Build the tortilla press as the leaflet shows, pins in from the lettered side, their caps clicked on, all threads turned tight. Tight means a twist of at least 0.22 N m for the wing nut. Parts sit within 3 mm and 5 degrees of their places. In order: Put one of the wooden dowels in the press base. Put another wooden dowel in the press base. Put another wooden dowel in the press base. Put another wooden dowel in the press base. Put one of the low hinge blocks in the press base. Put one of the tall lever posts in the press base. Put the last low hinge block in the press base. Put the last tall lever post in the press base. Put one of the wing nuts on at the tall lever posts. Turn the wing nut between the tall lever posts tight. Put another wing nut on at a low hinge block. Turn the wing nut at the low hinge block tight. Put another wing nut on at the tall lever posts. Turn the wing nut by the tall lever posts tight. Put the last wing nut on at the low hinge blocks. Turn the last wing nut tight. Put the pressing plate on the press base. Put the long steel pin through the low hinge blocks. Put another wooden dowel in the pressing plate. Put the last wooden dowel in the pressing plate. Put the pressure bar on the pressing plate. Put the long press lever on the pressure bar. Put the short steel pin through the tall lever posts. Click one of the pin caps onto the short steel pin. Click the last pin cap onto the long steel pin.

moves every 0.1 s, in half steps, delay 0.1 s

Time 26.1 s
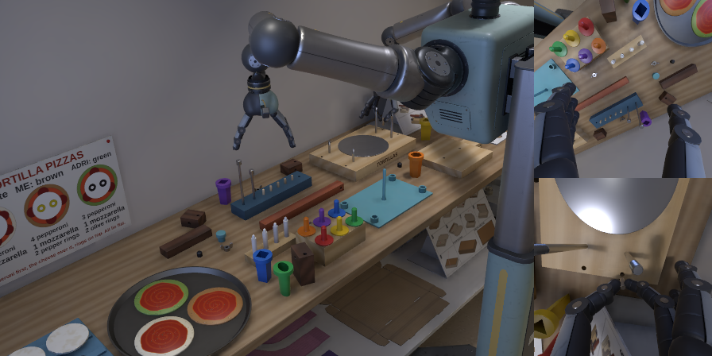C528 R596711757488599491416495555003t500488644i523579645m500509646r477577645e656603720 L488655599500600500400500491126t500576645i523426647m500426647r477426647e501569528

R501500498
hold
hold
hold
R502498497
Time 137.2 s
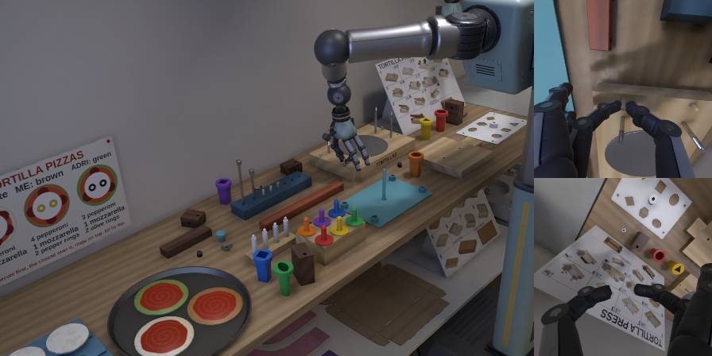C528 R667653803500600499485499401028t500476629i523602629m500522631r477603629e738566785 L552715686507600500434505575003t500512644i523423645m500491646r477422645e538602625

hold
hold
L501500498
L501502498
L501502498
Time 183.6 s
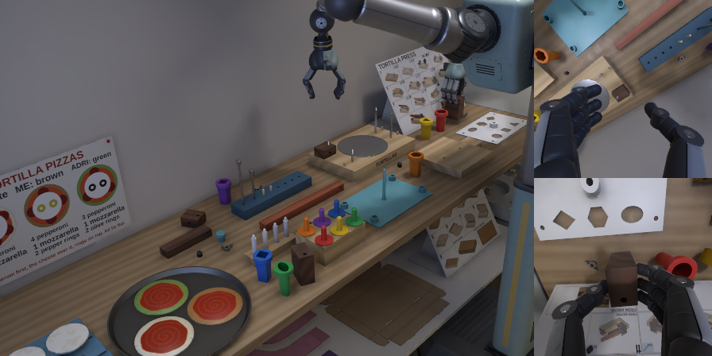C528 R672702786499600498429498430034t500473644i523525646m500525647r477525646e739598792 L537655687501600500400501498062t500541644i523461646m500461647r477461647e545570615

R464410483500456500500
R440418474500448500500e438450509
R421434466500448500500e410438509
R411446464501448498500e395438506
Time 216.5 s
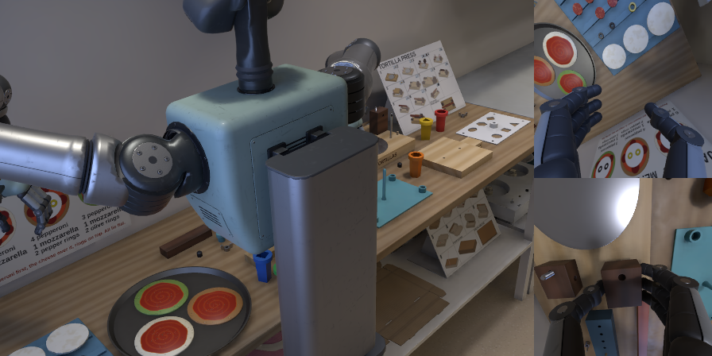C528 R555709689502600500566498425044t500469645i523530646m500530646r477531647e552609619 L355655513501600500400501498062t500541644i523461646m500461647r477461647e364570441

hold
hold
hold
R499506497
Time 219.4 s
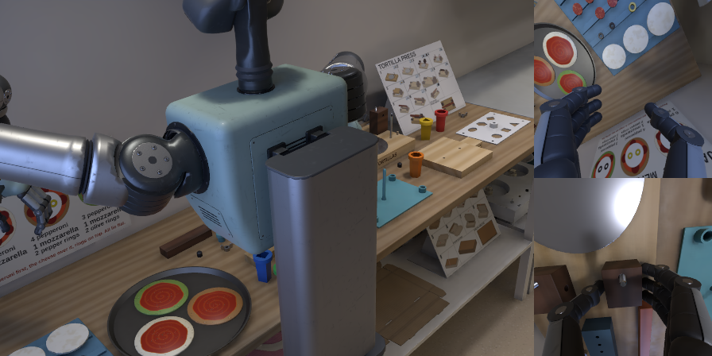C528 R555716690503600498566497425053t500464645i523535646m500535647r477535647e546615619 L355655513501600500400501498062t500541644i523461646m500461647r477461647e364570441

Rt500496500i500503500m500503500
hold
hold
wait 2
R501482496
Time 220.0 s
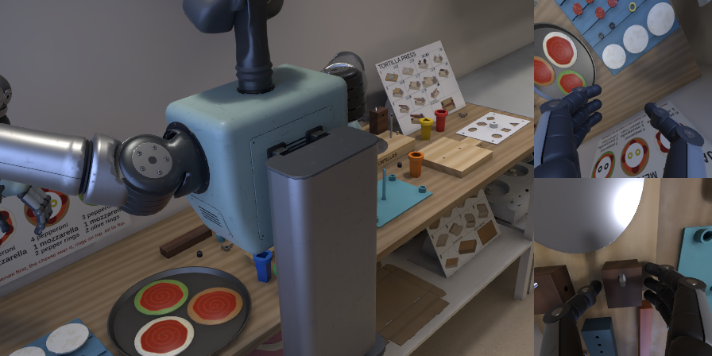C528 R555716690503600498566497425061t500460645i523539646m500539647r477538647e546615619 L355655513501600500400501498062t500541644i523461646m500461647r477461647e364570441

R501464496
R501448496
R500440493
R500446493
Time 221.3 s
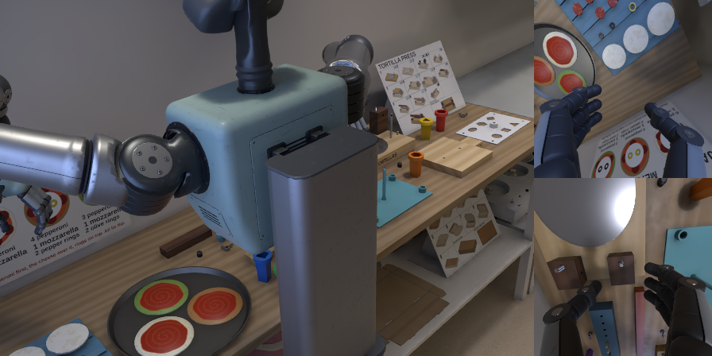C528 R556700690503600498566497425061t500460645i523539646m500539647r477538647e554605620 L356656513501600500400501498062t500541644i523461646m500461647r477461647e366570442

B491466500
B489457500
B487449500
B486444500
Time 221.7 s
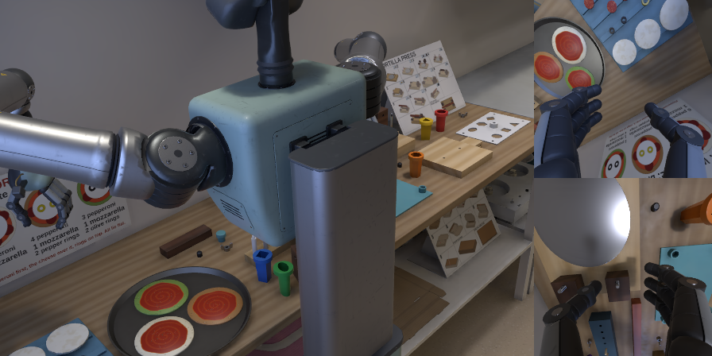C528 R571700698503600498566497425061t500460645i523539646m500539647r477538647e571605629 L371655521501600500400501498062t500541644i523461646m500461647r477461647e382570451

B485440500
B485439501
B485437501
B485438500
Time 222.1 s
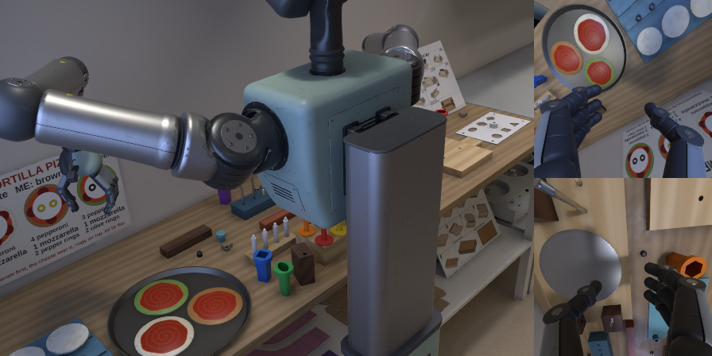C528 R595701711503600498566497425061t500460645i523539646m500539647r477538647e594605642 L395655534501600500400501498062t500541644i523461646m500461647r477461647e407570463

B485441500
B486445500
B488451500
B489458500
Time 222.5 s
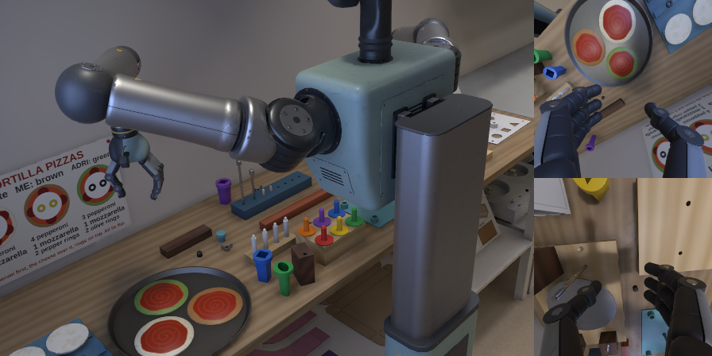C528 R618701723502600498566497425061t500460645i523539646m500539647r477538647e617605653 L419655546501600500400501498062t500541644i523461646m500461647r477461647e429570475

B491467500
B494476500
B497485500
hold
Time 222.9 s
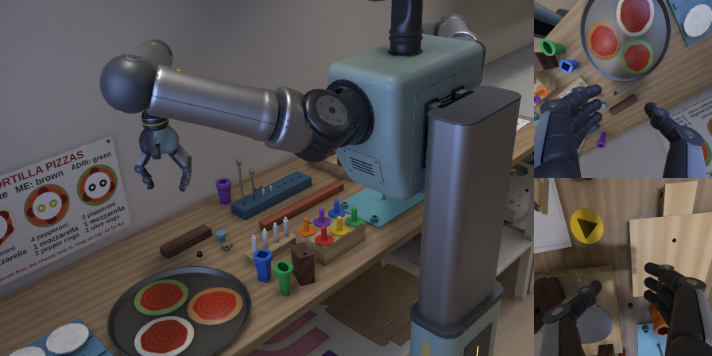C528 R630701729502600498566497425061t500460645i523539646m500539647r477538647e627604659 L431655552501600500400501498062t500541644i523461646m500461647r477461647e439570480

hold
hold
hold
hold
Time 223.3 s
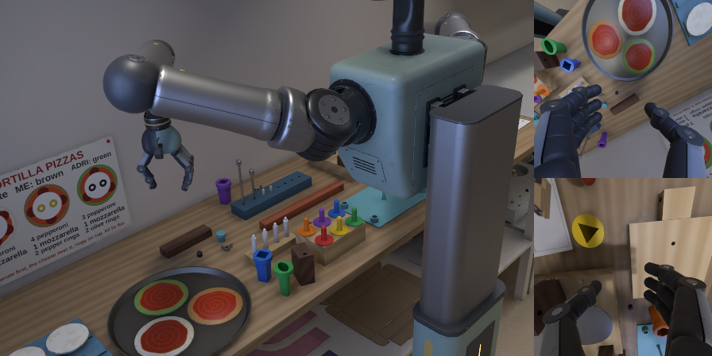C528 R630700729503600498566497425061t500460645i523539646m500539647r477538647e627605659 L430656552501600500400501498062t500541644i523461646m500461647r477461647e439570480

hold
hold
hold
hold
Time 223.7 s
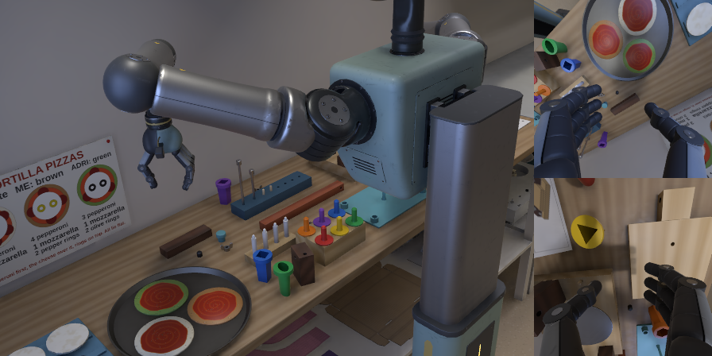C528 R631701729503600498566497425061t500460645i523539646m500539647r477538647e627605659 L431655553501600500400501498062t500541644i523461646m500461647r477461647e440570481

R491474484r500501500
R482456469t500496500i500504500m500504500r500504500
R467458442499502502500t500492500i500508500m500508500r500508500
R451472419
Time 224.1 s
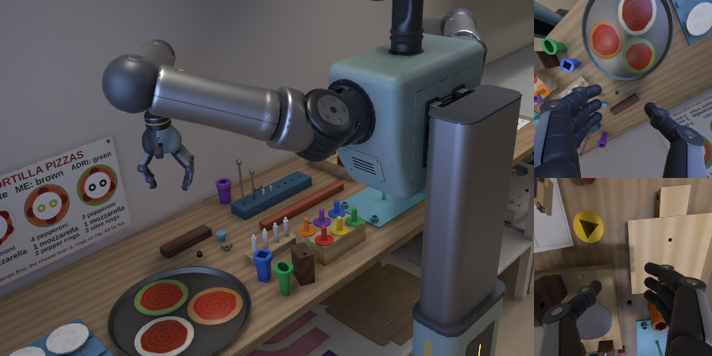C528 R628695726503600498566497425065t500458645i523541646m500541647r477541647e638599655 L431655553501600500400501498062t500541644i523461646m500461647r477461647e440570480

R442480408499504502500r500505500
R439488408499506502500
R437492407499506502500
R437494407496506502500
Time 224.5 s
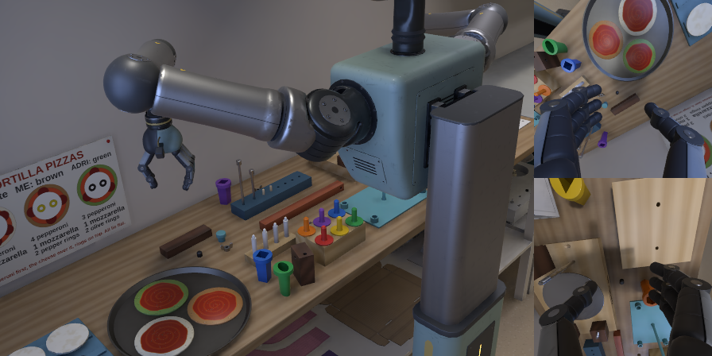C528 R615692706502600498563498422076t500452645i523546646m500546647r477546647e653599648 L431655552501600500400501498062t500541644i523461646m500461647r477461647e440570481

R439494408496506502500
R440496406496506502500
R440498406498506503500
R441498409498506503500
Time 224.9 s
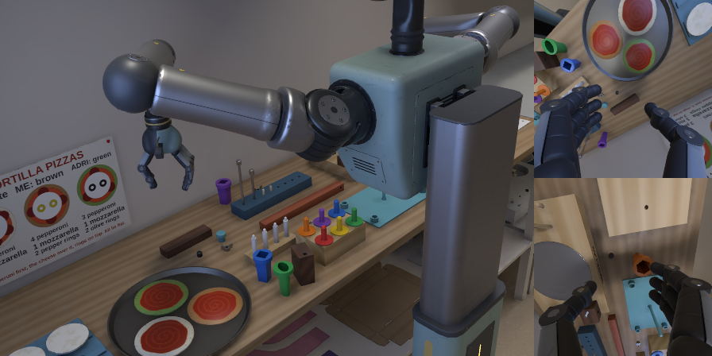C528 R602691687500600497559497419077t500452645i523546646m500546647r477547647e657600645 L431655552501600500400501498062t500541644i523461646m500461647r477461647e439570481

R439498408498506503500
R439498408498506503500
R439500408498506503500e478490512
R441498409498506503500
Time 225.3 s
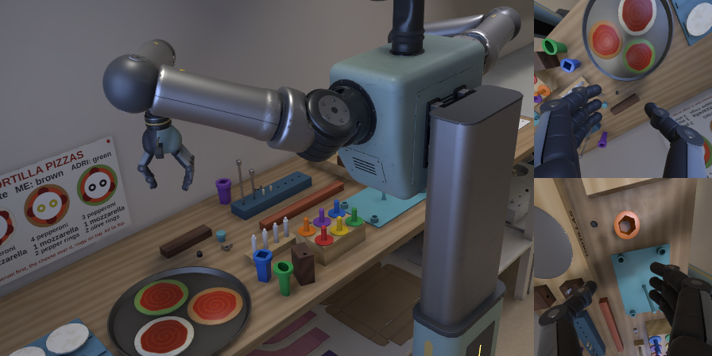C528 R588691667498600496555498417077t500452645i523546646m500546647r477547647e655599647 L431655552501600500400501498062t500541644i523461646m500461647r477461647e439570481

R442498410499506502500
R442500408497506501500
R440500411498506503500
R440500411498506503500
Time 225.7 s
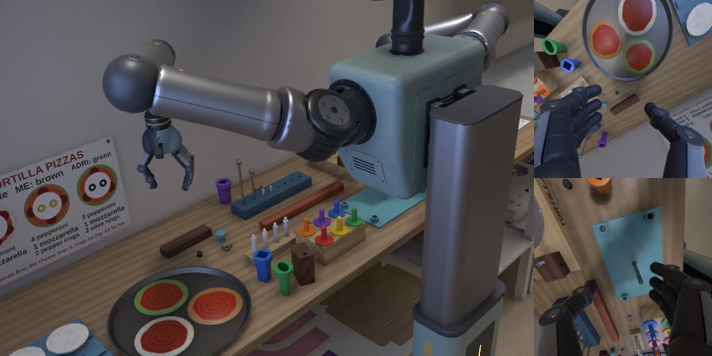C528 R575691647497600495552498414077t500452645i523546646m500546647r477547647e646598652 L431655552501600500400501498062t500541644i523461646m500461647r477461647e439570481

R441500409499506502500e422486534
R441500409499506502500
R441500412498506503500
R441502409498506503500
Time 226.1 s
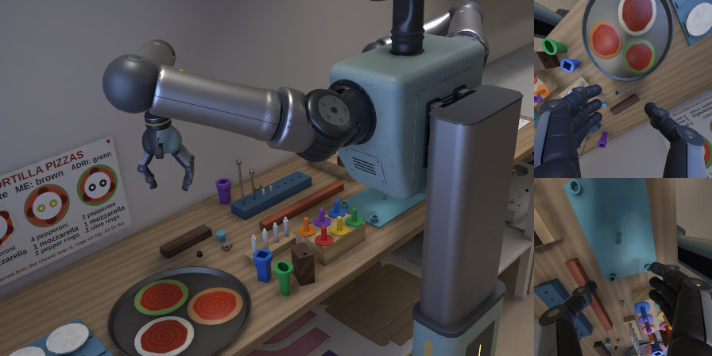C528 R562691628495600495548498412077t500452645i523546646m500546647r477547647e627596659 L431655552501600500400501498062t500541644i523461646m500461647r477461647e440570481

R441502409499508504500e379494515
R441500409e372496507
R440500411501506503500e369504498
R441502409499508502500e366506487
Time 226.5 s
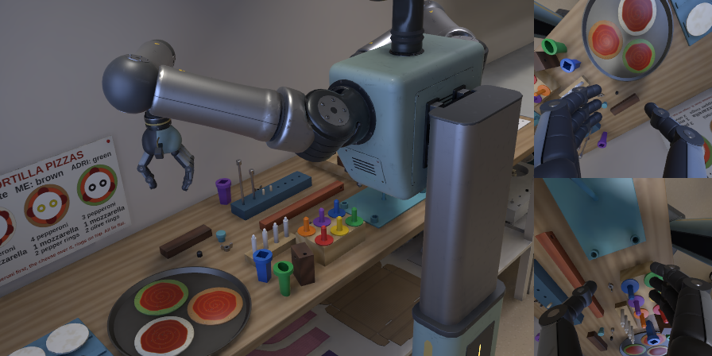C528 R548691608493600494544498410077t500452645i523546646m500546647r477547647e598596660 L431655552501600500400501498062t500541644i523461646m500461647r477461647e440570481

R441504409498508503500e370504475
R440502411499506504500e370504460
R442504410499506504500e373498448
R442504410498506503500e383500440
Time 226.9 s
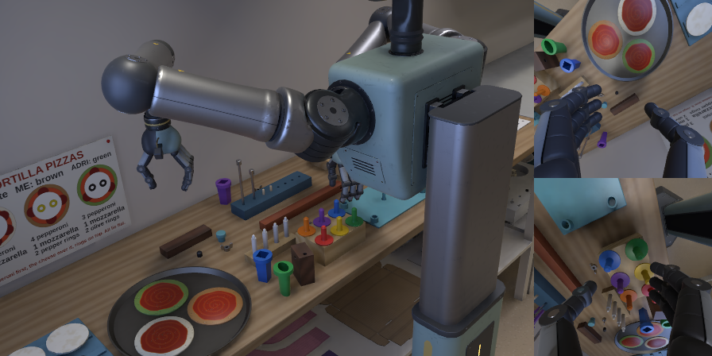C528 R535692588491599494539498408077t500452645i523546646m500546647r477547647e569596652 L431655552501600500400501498062t500541644i523461646m500461647r477461647e440570480

R441506412498506503500
R442506410498506503500e399496424
R442508410499506504500e405482416
R441510412501506503500e414496413
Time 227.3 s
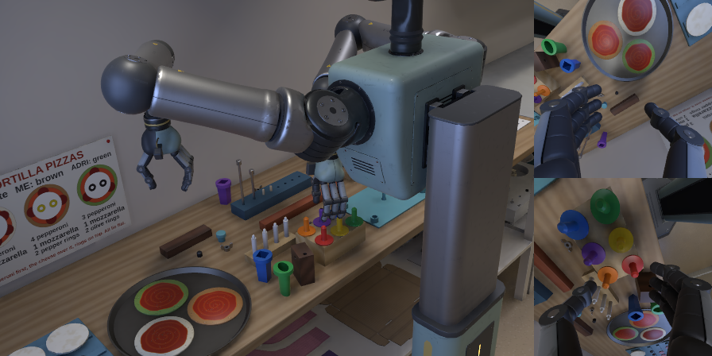C528 R520694566488599494534498406077t500452645i523546646m500546647r477547647e546595636 L430655552501600500400501498062t500541644i523461646m500461647r477461647e440570481

R443518413e428518417
R450524420
R468530444
R484528474
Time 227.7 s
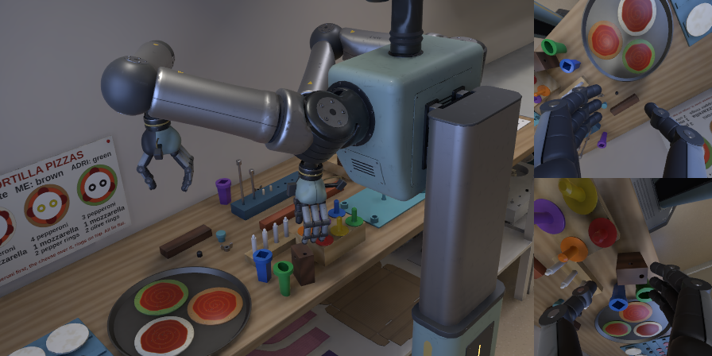C528 R509699550489599494533498405077t500452645i523546646m500546647r477547647e533599619 L430655552501600500400501498062t500541644i523461646m500461647r477461647e440570481

R497524493
R503512499
R504504501
hold
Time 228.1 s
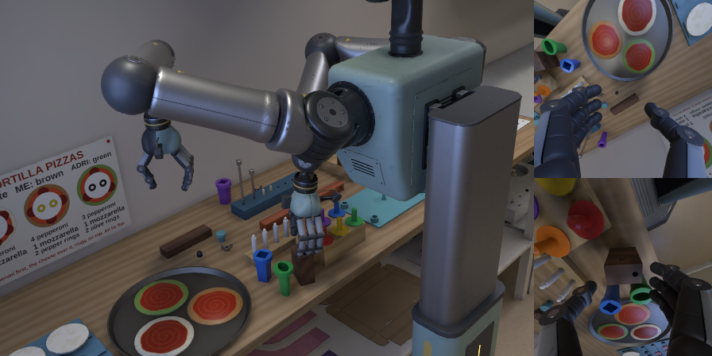C528 R508703549488599494533498405077t500452645i523546646m500546647r477547647e532602618 L431655552501600500400501498062t500541644i523461646m500461647r477461647e440570481

hold
hold
hold
hold
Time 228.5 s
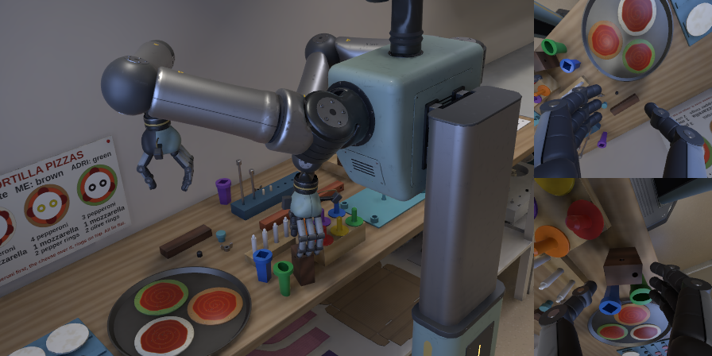C528 R508703549488599494533498405077t500452645i523546646m500546647r477547647e532602618 L430655552501600500400501498062t500541644i523461646m500461647r477461647e440570481

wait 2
R504500501
R505500503
R505500503
R504500501
hold
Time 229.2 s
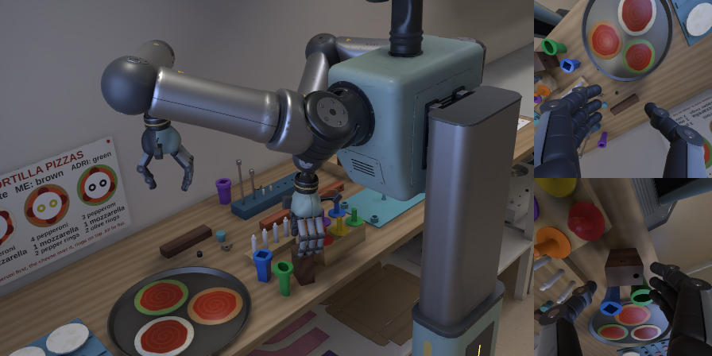C528 R509703549488599494533498405077t500452645i523546646m500546647r477547647e533602619 L430655552501600500400501498062t500541644i523461646m500461647r477461647e440570481

hold
R503508499499502502500
R504520498
R504528498497502501500
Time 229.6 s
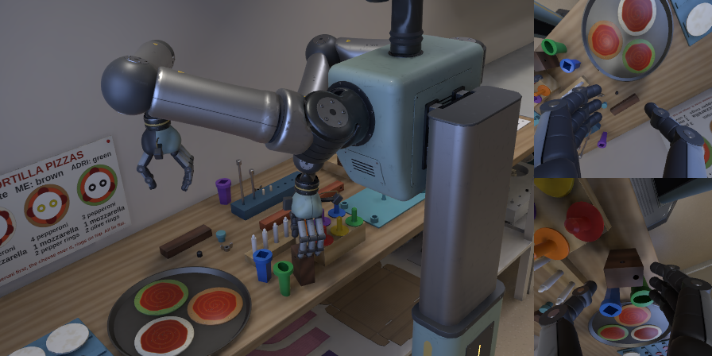C528 R509706549488599494532498405077t500452645i523546646m500546647r477547647e533604619 L430655552501600500400501498062t500541644i523461646m500461647r477461647e440570481

R504526498
R503522499
R503516499
R503508499
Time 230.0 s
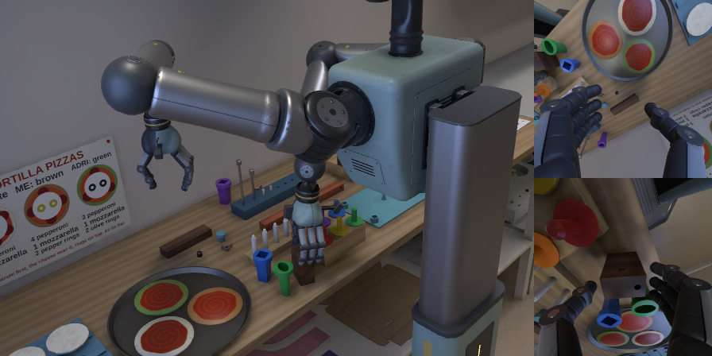C528 R509711549488599493531497405077t500452645i523546646m500546647r477547647e533608619 L430655552501600500400501498062t500541644i523461646m500461647r477461647e440570481

R503502499
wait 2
Rt500502500i500497500m500498500r500498500
Rt500505500i500495500m500495500r500495500
Rt500505500i500495500
Rt500505500i500495500m500495500r500495500
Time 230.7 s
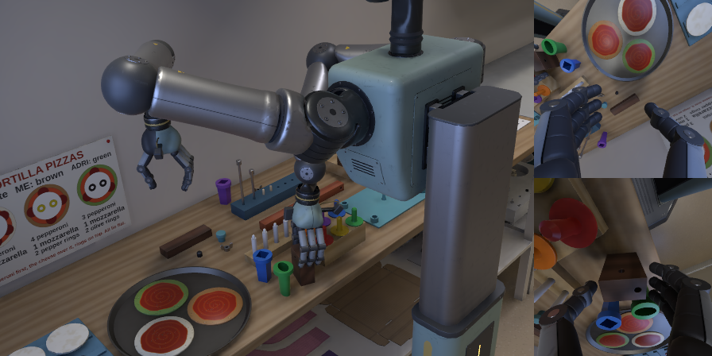C528 R509711549488599493531497405072t500454645i523543646m500544647r477544647e533608619 L430655552501600500400501498062t500541644i523461646m500461647r477461647e440570481

Rt500505500i500495500m500495500r500495500
Rt500505500i500495500m500495500r500495500
Rt500505500i500495500m500495500r500495500
Rt500505500i500495500m500495500r500495500
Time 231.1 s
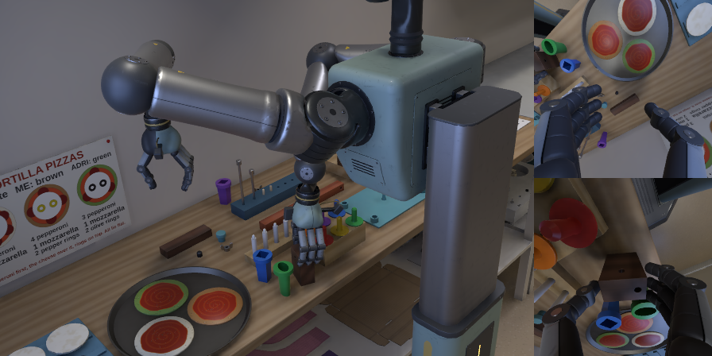C528 R509711549488599493531497405061t500460645i523538646m500539647r477539647e533608619 L430655552501600500400501498062t500541644i523461646m500461647r477461647e440570481

Rt500500501i500495500m500499500r500495500
Rt500501500i500499500r500499500
Rt500513498i500495499m500494499r500495499
Rt500524494i500491498m500489498r500490498
R503498499t500529492i500487498m500485498r500486497
R503490499i500487498
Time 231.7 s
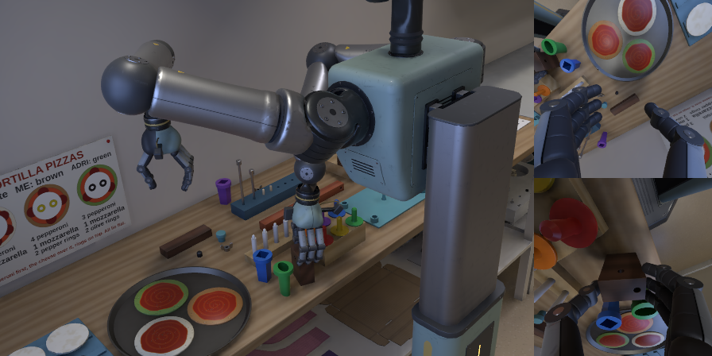C528 R509711549488599493531497405056t500463644i523535646m500537647r477536647e533608619 L430655552501600500400501498062t500541644i523461646m500461647r477461647e440570481

R503482499t500528492i500485497m500483497r500484497
R503484499
R504490498
R503492499
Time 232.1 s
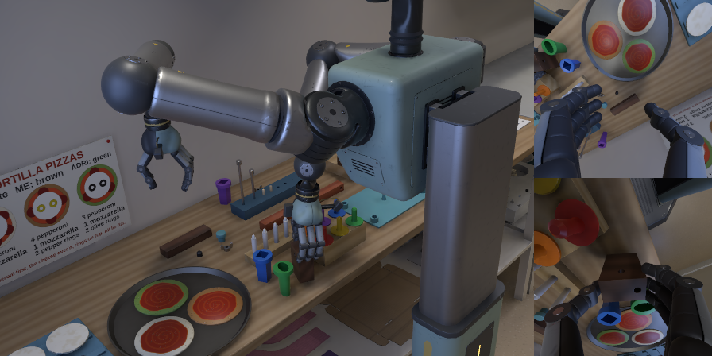C528 R509709549488599493531497405056t500463644i523534646m500537647r477536647e533607619 L431655552501600500400501498062t500541644i523461646m500461647r477461647e440570481

hold
hold
R503494499
R503472499
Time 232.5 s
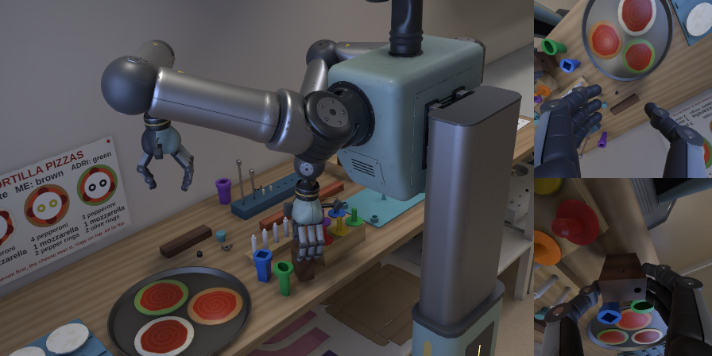C528 R509708549488599493531497405056t500463644i523534646m500537647r477536647e533606619 L430655552501600500400501498062t500541644i523461646m500461647r477461647e440570481

R504444501501502503500
R507418504501504503500e508442513
R509402511500508500500e513430513
R515400527500512500500e526414525
